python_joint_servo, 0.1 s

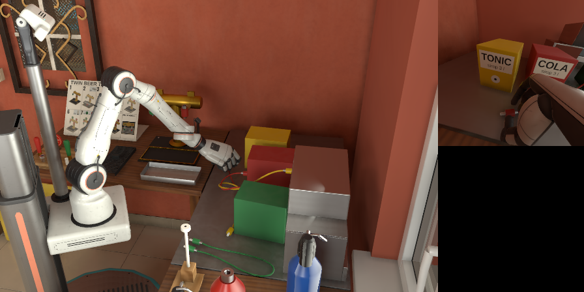R joints -28 25 118 -108 28 156, 664 249 16, 30 34 -89, 82 -56 6, 17, tips 24 40 155, 24 94 157, 9 62 105, -14 57 94, -31 55 85. Torso joints 409. Base. Camera 179 -1450 1072, 23 85 -48, 96 -27 -2
arm.servo_j([-0.495, 0.428, 2.061, -1.882, 0.493, 2.727])
arm.gripper.move(0.017)
arm.move_thumb(0.024, 0.040, 0.155)
arm.move_index(0.024, 0.094, 0.157)
arm.move_middle(0.009, 0.062, 0.105)
arm.move_ring(-0.014, 0.057, 0.094)
arm.move_little(-0.031, 0.055, 0.085)
torso.move(0.409)
base.move(0.000, 0.000, 0.000)

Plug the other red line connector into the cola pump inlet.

arm.servo_j([-0.486, 0.429, 2.059, -1.889, 0.474, 2.715])
arm.move_thumb(0.025, 0.040, 0.155)
arm.move_middle(0.008, 0.062, 0.105)
arm.move_little(-0.030, 0.055, 0.085)
